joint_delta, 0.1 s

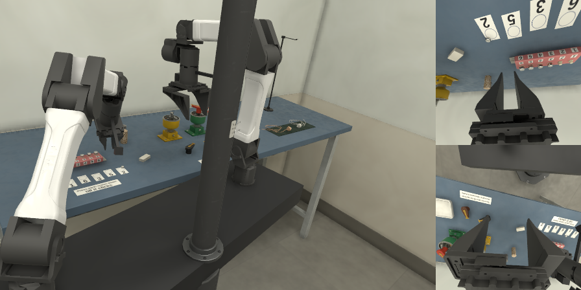R joints 2 -2 100 85 90 4, 262 -290 206, -6 0 -100, 4 100 -1, 75. L joints 48 49 63 36 104 26, 452 -103 68, 52 -22 -83, 33 94 -5, 22. Camera -364 441 554, 53 -74 -42, -77 -63 13

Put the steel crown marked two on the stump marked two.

L538514503495511520500
